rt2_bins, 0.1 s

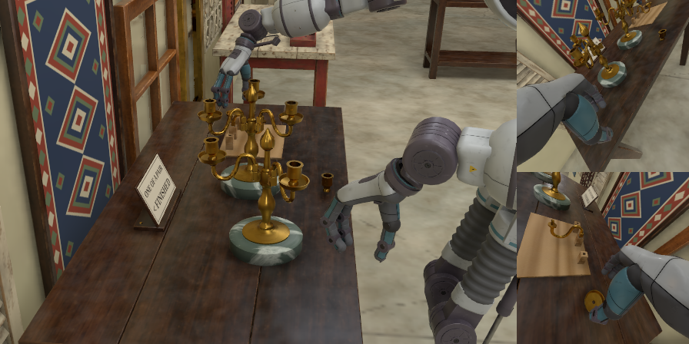R 714 -563 69, 1 3 -100, 54 84 3, 86, tips 22 4 153, 30 111 155, 6 111 154. L 312 407 137, -1 0 -100, -88 47 1, 50, tips 21 -23 153, 30 -93 154, 6 -93 154. Camera 371 1400 741, 12 -90 -43, -99 -14 1

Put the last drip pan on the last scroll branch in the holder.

0 128 126 126 128 128 127 69 128 128 128 128 128 128 128 128 128 128 128 128 128 128 128 148 128 128 128 128 128 128 128 128 128
